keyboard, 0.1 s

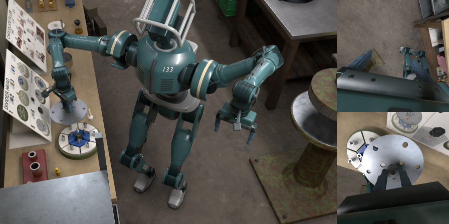R -411 1273 1197, 0 100 0, -75 1 66, 31. L 274 1011 846, 0 100 0, -89 0 45, 110. Base. Camera 1426, 3 73 68, 100 -4 0

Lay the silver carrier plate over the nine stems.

R> d11 f3 s18 q1 x31
